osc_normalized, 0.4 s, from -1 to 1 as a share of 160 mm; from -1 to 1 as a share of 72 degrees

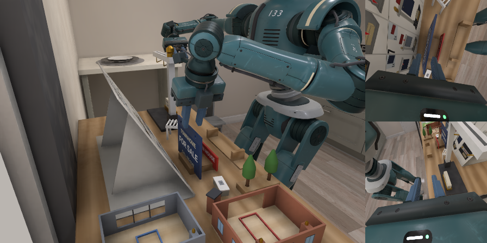R 330 -259 225, -1 87 -50, 100 1 -1, 29. L 502 256 153, -1 -34 -94, -100 1 1, 26. Base. Camera 722 765 394, -33 -86 -40, -93 36 -1

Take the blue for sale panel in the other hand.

[0.000, 0.000, 0.000, 0.000, 0.000, 0.000, 0.47, -0.020, -0.043, -0.118, 0.007, 0.011, 0.014, 0.52, 0.000, 0.000, 0.000]
